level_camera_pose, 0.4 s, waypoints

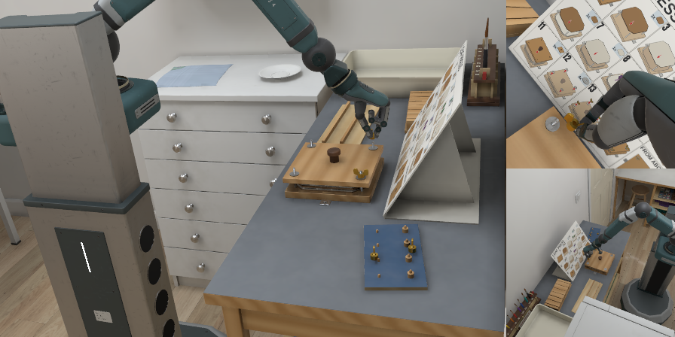R 213 604 1355, 0 100 1, 100 0 -9, 0, tips 16 40 124, 16 53 125, 6 45 63. Base. Camera 711, -5 44 90, 99 12 0
R553651589500600501600500491000t500500500i500500500m500500500 B500500500

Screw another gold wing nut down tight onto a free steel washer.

R554653588501600501600500490000t503513495i502488495 B501500500
